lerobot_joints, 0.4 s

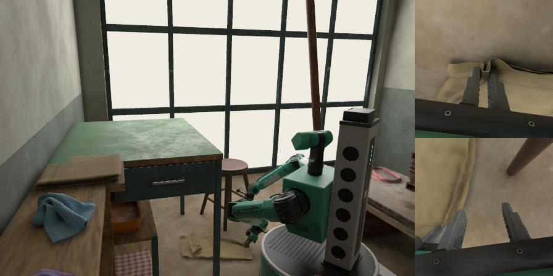R joints 84 48 -117 93 91 -30 4, 631 -229 165, 27 40 -87, 64 -75 -15, 50. L joints 65 -12 -122 68 -130 73 -42, 504 -125 22, 39 20 -90, -56 82 -6, 11. Torso joints 24. Base. Camera -441 1444 1225, 62 -75 -25, -77 -64 1
{"right_j1.pos": 83.8, "right_j2.pos": 47.8, "right_j3.pos": -117.3, "right_j4.pos": 93.1, "right_j5.pos": 90.7, "right_j6.pos": -29.9, "right_j7.pos": 4.1, "right_grip.pos": 45, "left_j1.pos": 64.8, "left_j2.pos": -12.5, "left_j3.pos": -121.9, "left_j4.pos": 68.3, "left_j5.pos": -130.2, "left_j6.pos": 73.3, "left_j7.pos": -42.3, "left_grip.pos": 10, "t1.pos": 23.7, "forward.pos": 0.0, "left.pos": 0.0, "turn_left.pos": 0.0}

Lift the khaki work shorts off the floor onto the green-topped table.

{"right_j1.pos": 83.8, "right_j2.pos": 47.8, "right_j3.pos": -117.3, "right_j4.pos": 93.1, "right_j5.pos": 90.7, "right_j6.pos": -29.9, "right_j7.pos": 4.1, "right_grip.pos": 45, "left_j1.pos": 65.0, "left_j2.pos": -11.8, "left_j3.pos": -122.1, "left_j4.pos": 69.5, "left_j5.pos": -130.5, "left_j6.pos": 73.4, "left_j7.pos": -41.6, "left_grip.pos": 4, "t1.pos": 23.6, "forward.pos": -0.1, "left.pos": 0.1, "turn_left.pos": 0.0}
